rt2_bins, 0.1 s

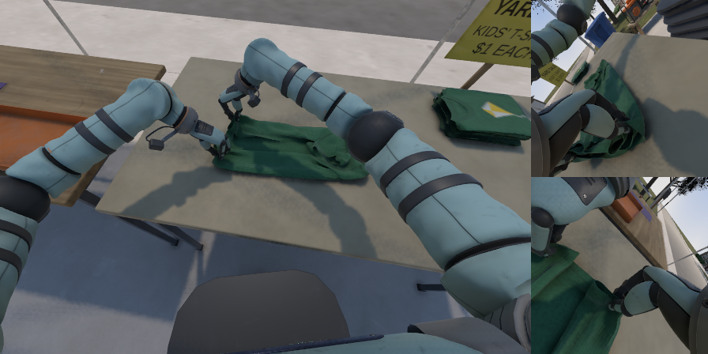R 629 36 49, -3 -7 -100, 36 93 -7, 0, tips 13 32 105, 18 43 106, 2 44 107. L 504 78 33, -1 -7 -100, 13 99 -7, 0, tips 12 -32 105, 18 -41 105, 4 -39 104. Base. Head -6 49. Camera 176 -7 479, 49 -7 -87, -10 -100 2

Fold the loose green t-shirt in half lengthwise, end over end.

0 128 129 126 128 128 128 255 128 128 128 128 128 128 128 128 128 128 129 125 128 128 128 254 128 128 128 128 128 128 128 128 128 128 128 128 128 128
